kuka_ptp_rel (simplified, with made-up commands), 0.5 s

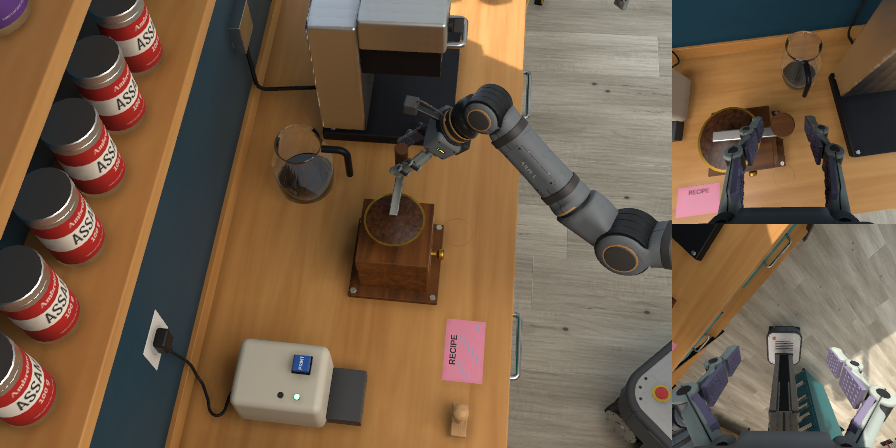R joints 106 -22 7 6 -112 24, 618 18 1282, 0 0 -100, 0 -100 0, 106. L joints 52 28 68 3 -85 -158, 693 523 1147, 49 40 -77, 62 -78 -1, 55. Torso joints 794. Camera 9 1047 2433, 44 -23 -87, -60 -80 -9

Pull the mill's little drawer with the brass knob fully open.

R: PTP_REL {A1 0.24, A2 -0.04, A3 -0.39, A4 0.07, A5 0.17, A6 0.04}
L: PTP_REL {A1 -15.33, A2 7.31, A3 22.26, A4 7.90, A5 -8.62, A6 9.21}
